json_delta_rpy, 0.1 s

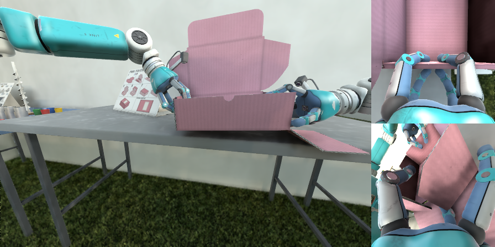R 525 -145 61, 0 97 -23, 4 -23 -97, 32, tips 0 -48 123, 87 0 114, 0 -3 111, -89 0 113. L 538 91 72, -2 -61 -79, -72 -54 43, 21, tips 0 20 121, 17 0 120, 0 -15 117, -15 0 117. Base. Head 10 14. Camera 172 17 118, 95 17 -25, 18 -98 0

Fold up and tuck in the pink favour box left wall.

{"right": {"position": {"x": 0.9, "y": -2.7, "z": 8.6}, "rotation": {"roll": -0.9, "pitch": -0.3, "yaw": -0.2}, "grip": 0.29, "middle": {"middle_x": 0.0, "middle_y": -3.7, "middle_z": -0.5}}, "left": {"position": {"x": 2.0, "y": 7.0, "z": -8.8}, "rotation": {"roll": 8.8, "pitch": -0.4, "yaw": 1.5}, "grip": 0.02}}
